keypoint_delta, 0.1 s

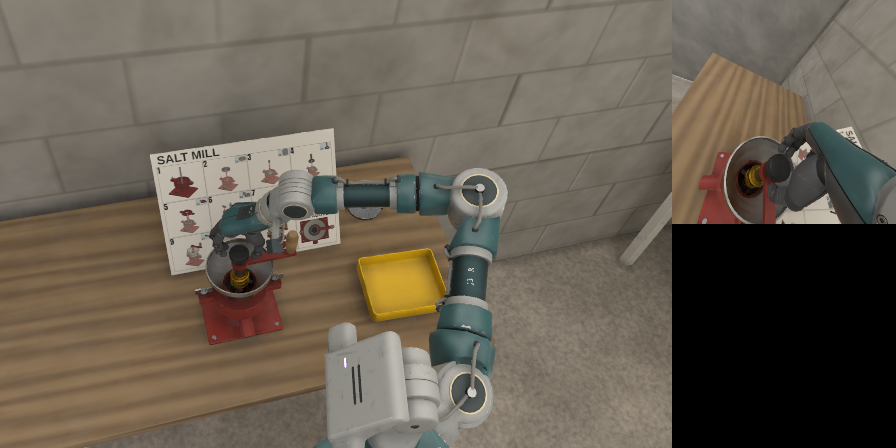R -83 1146 770, 0 100 1, -99 0 14, 47, tips 15 16 124, 24 77 125, 6 78 125, -10 40 64, -22 39 57. Base. Camera 2153, 8 80 60, 100 -10 0

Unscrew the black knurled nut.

R500500499489501481510501518t500500500i500500500m500500500r500500502l501500502 B500500500
